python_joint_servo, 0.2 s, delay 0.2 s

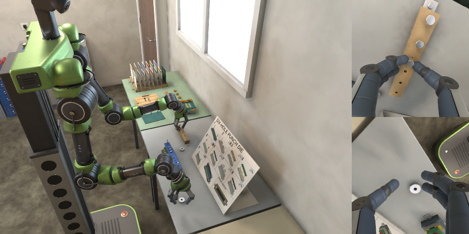R joints 19 -12 119 -9 -67 -167, 422 -357 892, 0 0 -100, -85 52 0, 38, tips 0 -28 145, 12 27 146, -12 27 146. L joints -5 14 86 -14 -63 -158, 622 201 878, 0 0 -100, 96 27 0, 14, tips 0 12 146, 12 -11 145, -12 -26 147. Torso joints 688. Base. Camera 167 -1119 1935, 25 78 -57, 95 -32 -2
right.servo_j([0.337, -0.213, 2.070, -0.152, -1.173, -2.918])
right.gripper.move(0.038)
right.move_thumb(0.000, -0.028, 0.145)
right.move_index(0.012, 0.027, 0.146)
right.move_middle(-0.012, 0.027, 0.146)
left.servo_j([-0.081, 0.252, 1.504, -0.250, -1.101, -2.754])
left.gripper.move(0.014)
left.move_thumb(0.000, 0.012, 0.146)
left.move_index(0.012, -0.011, 0.145)
left.move_middle(-0.012, -0.026, 0.147)
torso.move(0.688)
base.move(0.000, 0.000, 0.000)

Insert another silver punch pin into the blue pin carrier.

left.servo_j([-0.084, 0.262, 1.596, -0.241, -1.200, -2.778])
left.gripper.move(0.010)
left.move_thumb(0.000, 0.007, 0.144)
left.move_index(0.012, -0.009, 0.145)
left.move_middle(-0.012, -0.029, 0.147)
